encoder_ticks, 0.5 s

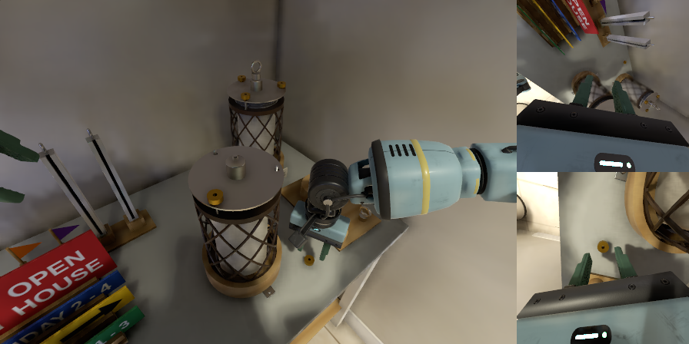R joints 111 43 -109 105 -97 70 -76, 467 -209 837, -1 1 -100, 64 77 0, 42. L joints 142 53 -84 128 -86 90 -30, 434 196 1177, 49 -7 -87, 84 -25 49, 36. Torso joints 438. Base. Head -12 41. Camera 179 -18 1357, 74 -16 -66, -21 -98 0
3309,2534,804,3248,947,2848,1180,42,3663,2648,1088,3500,1070,3077,1712,36,438,0,0,2048,1907,2515

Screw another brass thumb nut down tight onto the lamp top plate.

3296,2528,801,3238,936,2838,1181,42,3662,2648,1088,3500,1070,3077,1711,36,438,0,0,2048,1907,2515
